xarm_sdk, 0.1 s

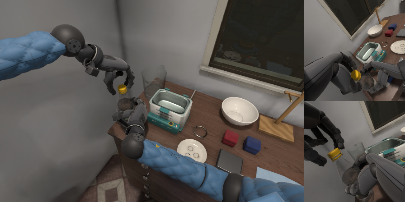R 567 -34 895, 81 44 -40, 48 -88 0, 55, tips 16 10 124, 27 81 125, 6 83 124, -15 79 121. L 565 -25 1001, 0 0 -100, -45 89 0, 43, tips 17 -17 124, 26 -76 125, 6 -77 124, -13 -40 67. Camera 137 -21 1360, 67 -18 -72, -26 -96 0
right.set_servo_cartesian([566.7, -33.7, 895.2, 179.9, -66.5, 28.6])
right.set_gripper_position(490)
right.move_thumb(16.4, 10.2, 123.6)
right.move_index(26.7, 81.0, 124.9)
right.move_middle(5.6, 83.1, 124.5)
right.move_ring(-15.5, 79.3, 120.8)
left.set_servo_cartesian([564.9, -25.4, 1000.8, 179.8, 0.1, -153.1])
left.set_gripper_position(380)
left.move_thumb(16.8, -17.0, 123.6)
left.move_index(26.2, -76.3, 124.8)
left.move_middle(5.6, -76.7, 124.4)
left.move_ring(-13.1, -40.2, 66.6)

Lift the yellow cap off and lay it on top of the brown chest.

right.set_servo_cartesian([566.4, -33.6, 895.2, 180.2, -66.5, 28.3])
right.set_gripper_position(361)
right.move_thumb(21.5, 61.2, 106.8)
right.move_index(24.7, 52.1, 117.9)
right.move_middle(5.6, 67.3, 121.3)
right.move_ring(-14.5, 72.5, 119.9)
left.set_servo_cartesian([566.3, -25.3, 1001.5, 179.8, 0.0, -169.6])
left.set_gripper_position(378)
left.move_thumb(17.6, -17.3, 123.3)
left.move_index(26.7, -76.8, 124.7)
left.move_middle(5.6, -76.5, 124.3)
left.move_ring(-13.1, -40.2, 66.7)
